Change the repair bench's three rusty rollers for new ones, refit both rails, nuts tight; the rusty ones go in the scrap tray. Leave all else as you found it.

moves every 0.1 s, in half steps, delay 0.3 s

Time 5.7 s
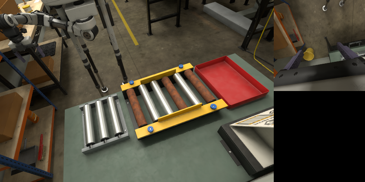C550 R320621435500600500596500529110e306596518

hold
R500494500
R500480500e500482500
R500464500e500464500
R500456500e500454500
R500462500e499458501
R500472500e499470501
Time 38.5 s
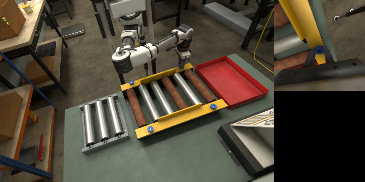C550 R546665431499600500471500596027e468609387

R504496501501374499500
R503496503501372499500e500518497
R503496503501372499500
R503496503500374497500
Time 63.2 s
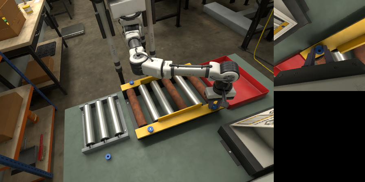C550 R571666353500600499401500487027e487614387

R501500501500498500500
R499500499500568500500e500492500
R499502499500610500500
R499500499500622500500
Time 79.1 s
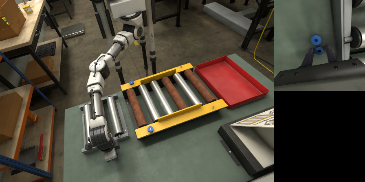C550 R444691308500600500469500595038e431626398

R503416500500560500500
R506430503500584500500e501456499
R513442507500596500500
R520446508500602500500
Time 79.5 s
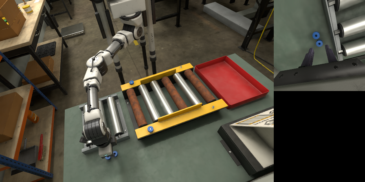C550 R444675308500600500485500599038e430620398

R530454512501602499500
R540462516501602499500e500476500
R546474519500602500500
R549480521500602500500
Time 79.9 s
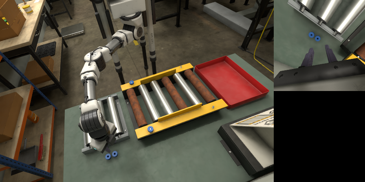C550 R448662310500600500551501586038e430613398

R553492523501602499500
R556496523501602499500e501494499
R556500523501602499500e500490503
R553500523500604500500
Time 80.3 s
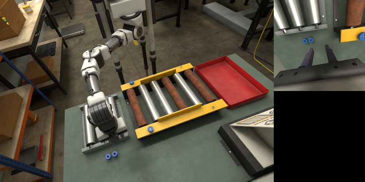C550 R457657314500600500595500530038e429610399

R554500524500604500500
R556500523500602500500
R556500523501602499500e508496494
R553500523501602499500e508488497
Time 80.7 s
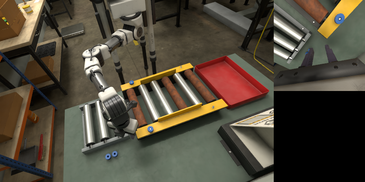C550 R469657318500600500591500458038e429609399

R553500523500602500500
R556500523500602500500
R554498521500600500500e514492494
R551500521501596499500e515490493
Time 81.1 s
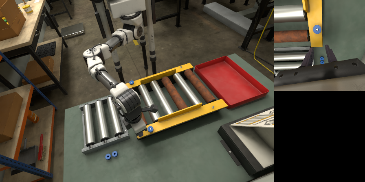C550 R480657323500600500539500408038e430608398

R537500516500574500500
R520500508500538500500
hold
R500500500
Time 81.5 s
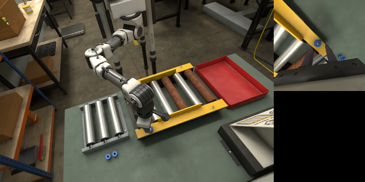C550 R491657327500600500471500404038e433606397

hold
R500514500
R497536500500502500500
R497548500
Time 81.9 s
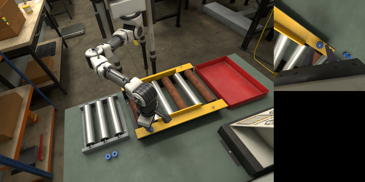C550 R492657328500600500462500407038e434606396

R497542500500502500500
R500526500
R500514500
hold
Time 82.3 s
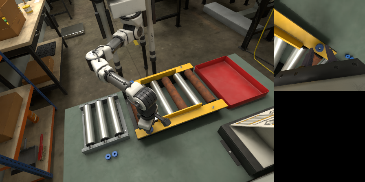C550 R492664328500600500461500408038e433610396

hold
R500500500500502500480
hold
hold
hold
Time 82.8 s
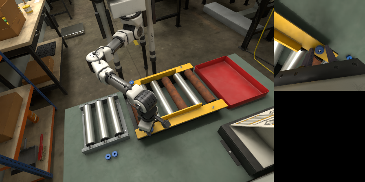C550 R492666328500600500461500408038e433612396

hold
hold
hold
hold
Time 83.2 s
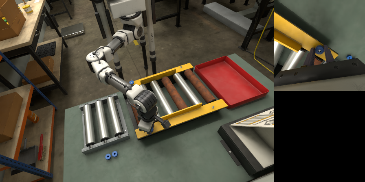C550 R492666328500600500460500408027e433612396

R501500501500456500500e499498501
R501500501500410500500
R501500501501384499500e499504501
R501500501501378499500
R501500501500376500500e500502500
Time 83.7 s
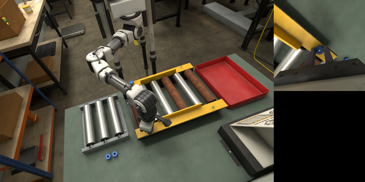C550 R492666328500600500479500402026e433612396

R501500501500374500500
R501500501501374499500e499504501
R501500501501374499500
R501500501500374500500e499502501
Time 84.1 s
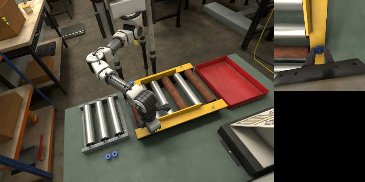C550 R492666328500600500570500429026e433613396

R501500501500374500500
R501500501500376500500e499500501
R501500501500376500500
R501500501500374500500e500500500
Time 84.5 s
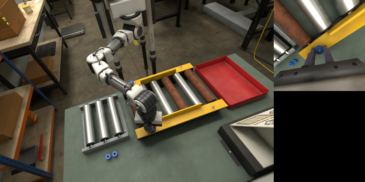C550 R492666328500600500600500500026e433613396

R501500501500374500500
R501500501500374500500e501500499
R501500501500374500500
R501500501500374500500e501498499
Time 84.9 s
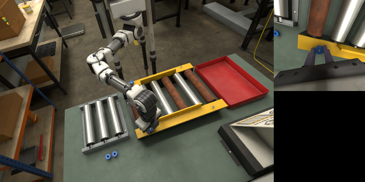C550 R492666328500600500554500584026e433614396

R501500501500376500500
R501500501500376500500e501498499
R501500501500374500500
R501500501500374500500e501500499
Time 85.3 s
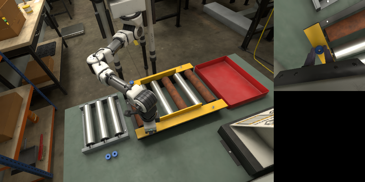C550 R492666328500600500478500598026e433614396

R501500501500374500500
R501500501500374500500e500502500
R501500501500378500515
R501500501500396500509e500500500
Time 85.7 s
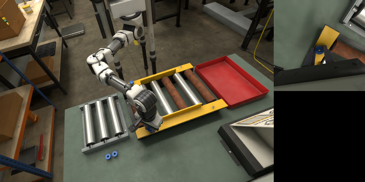C550 R492666328500600499410500544026e433615396

R501500501500428500500
R501500501500498500500
R500500500500568500500e500498500
R500500500500608500500
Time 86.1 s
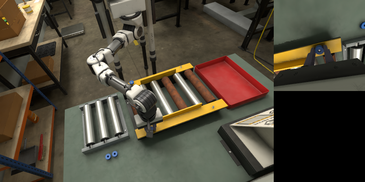C550 R492666328500600500407500462041e433615396

R499500499500622500500e500496500
R500500500500626500500
R500500500500626500500e500496500
R500500500500624500500
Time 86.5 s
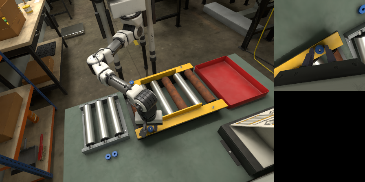C550 R492666328500600499403500525035e433615396

R499500499500624500500e500496500
R500500500501626499500
R500500500501626499500e503494500
R500500500501626501500
